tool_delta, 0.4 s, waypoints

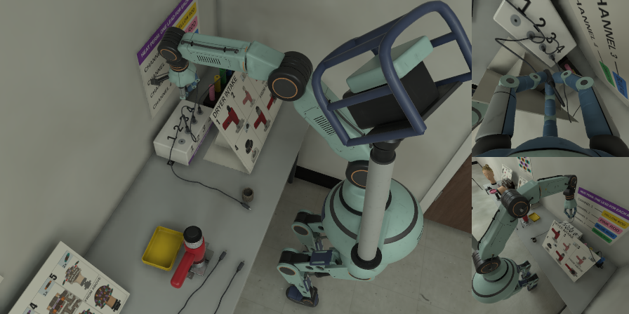R -165 1000 1014, 4 96 26, 8 -26 96, 7, tips 0 -15 144, 10 6 145, -7 3 145. Base. Camera 1276, 0 81 59, 100 0 0

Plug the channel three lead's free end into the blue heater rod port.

R464640516474501497503t500517490i474486480m526491482 B500500500
